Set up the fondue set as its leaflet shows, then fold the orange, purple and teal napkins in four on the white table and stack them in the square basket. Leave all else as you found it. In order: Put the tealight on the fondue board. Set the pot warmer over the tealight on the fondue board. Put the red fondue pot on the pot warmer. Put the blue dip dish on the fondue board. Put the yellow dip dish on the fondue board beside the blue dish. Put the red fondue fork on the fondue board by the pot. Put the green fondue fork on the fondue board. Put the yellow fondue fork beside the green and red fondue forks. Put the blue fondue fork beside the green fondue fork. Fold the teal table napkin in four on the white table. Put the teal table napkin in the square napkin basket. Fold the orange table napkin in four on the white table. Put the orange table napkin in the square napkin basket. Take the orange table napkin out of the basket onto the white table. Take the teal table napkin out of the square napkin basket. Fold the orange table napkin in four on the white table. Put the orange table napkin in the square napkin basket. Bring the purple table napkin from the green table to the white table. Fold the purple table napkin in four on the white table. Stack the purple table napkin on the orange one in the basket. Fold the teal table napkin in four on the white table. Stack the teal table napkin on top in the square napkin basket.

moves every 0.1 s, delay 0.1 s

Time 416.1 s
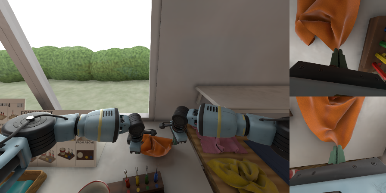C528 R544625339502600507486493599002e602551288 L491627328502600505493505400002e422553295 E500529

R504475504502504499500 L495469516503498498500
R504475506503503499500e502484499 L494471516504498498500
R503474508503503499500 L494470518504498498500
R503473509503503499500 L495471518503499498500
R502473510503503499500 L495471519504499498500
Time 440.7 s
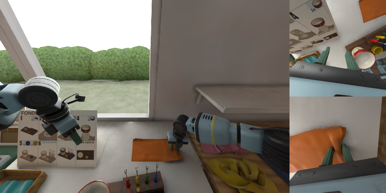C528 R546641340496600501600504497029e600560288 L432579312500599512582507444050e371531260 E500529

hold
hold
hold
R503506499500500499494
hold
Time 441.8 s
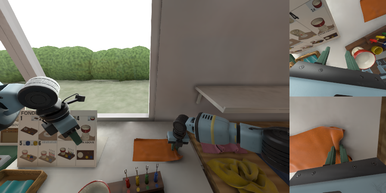C528 R546641340497600500600503497014e600560288 L432579312500599512582507444050e371531260 E500529

R503506499500500499493
R503506499500500499493
R503506499499500499494
R502506499499500499494
R502506499500500499494
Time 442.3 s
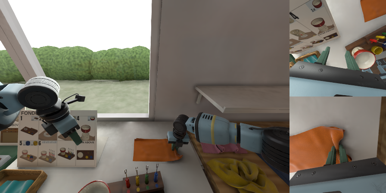C528 R546641340497600500600503497012e600560288 L432579312500599512582507444050e371531260 E500529

hold
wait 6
R501503499
R501501499
R500499499e498495502
R499496499
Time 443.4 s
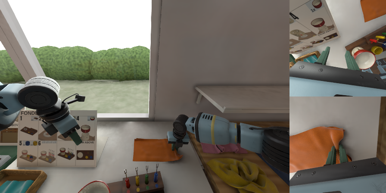C528 R546641339497600501600503497012e600560288 L432579312500599512582507444050e370531260 E500529

R498494500
R498495500
R499497500
R499499500
hold
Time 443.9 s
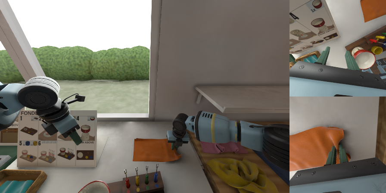C528 R546639339498600500600502497011e600558289 L432579312500599512582507444050e370531260 E500529

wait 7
R498495500
R496490500500499499500
R492485500
R490483499499499499500
R488482500499500498500
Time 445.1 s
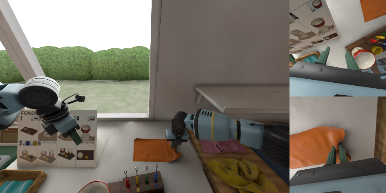C528 R544636339499600501600501497011e599556289 L432579312500599512582507444050e370531260 E500529

R487483501500500498500
R486484500500500498500
R486484500500500498500
R484486501500500498500
R483489501500500497500
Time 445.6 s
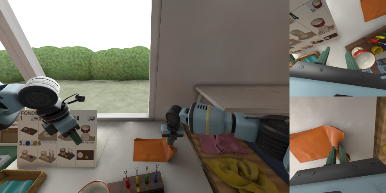C528 R537626339502600500600498498011e594552292 L432579312500599512582507444050e370531260 E500529

R481492500500500497500e480492507
R480494500500500496500
R480496500500500496500
R479497500500500497500
R479498501500500497500
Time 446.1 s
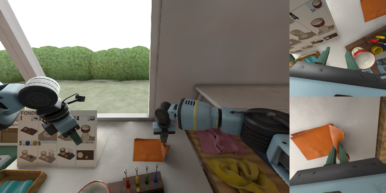C528 R527621339509600500600491498011e583549295 L432579312500599512582507444050e370531260 E500529

R479500501500500497500
R480503500501500498500
R480507500501500498500
R481509500
R482511501500500499500
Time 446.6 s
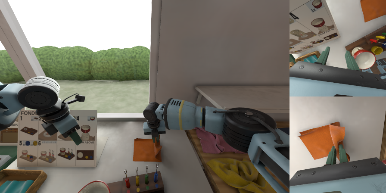C528 R516622339513599500599487498011e571550297 L432579312500599512582507444050e370531260 E500529

R482511501500500500500
R482513501500499501500
R484515501500499502500e485507499
R485516501500500503500
R489512501500500503500
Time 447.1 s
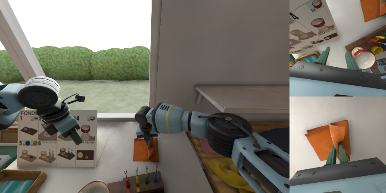C528 R506629340513599500599487498011e560555297 L432579312500599512582507444050e370531260 E500529

R493508500
R497504500501500501500
hold
hold
hold
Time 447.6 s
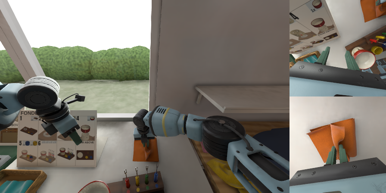C528 R502633340510600500599490498011e558557296 L432579312500599512582507444050e370531260 E500529

hold
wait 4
R499505500500500503500
R497509500500500506500
R497511499499500507500
R496509499500500506500
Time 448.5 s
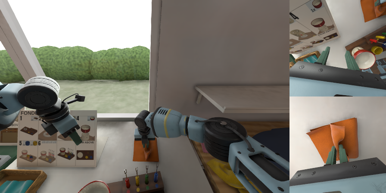C528 R502635340505600500600495498011e559558296 L432579312500599512582506444050e370531260 E500529

R497506500500500504500
hold
hold
hold
R498500500500500501511
R495501500500500503525
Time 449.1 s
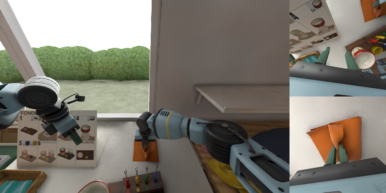C528 R501637340500600500600500498011e561561296 L432579312500599512582507444050e370531260 E500529

R493501500
R492501500500500501539
R491500500
R491500500500500500540
R490500500500500500527
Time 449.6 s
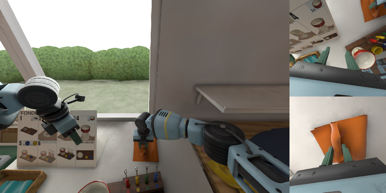C528 R497637340497600500600503498035e559562296 L432579312500599512582507444050e370531260 E500529

R490500500500500500516
R488500500
R486500500
R486500500
R486500500
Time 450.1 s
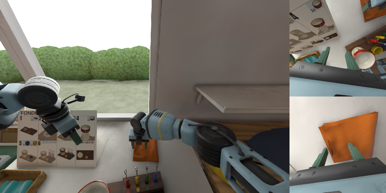C528 R491637340497600500600503498065e553562295 L432579312500599512582507444050e370531260 E500529

R485500500
R485499500
R486495500
R488491500
R492486500e494489500
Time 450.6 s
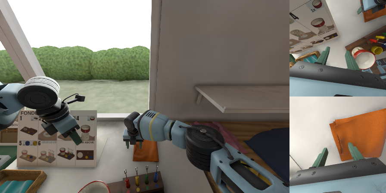C528 R484637339497600499600503498065e544563293 L432579312500599512582507444050e370531260 E500529

R497482500
R505477500
R512473500
R518473500
R519478500
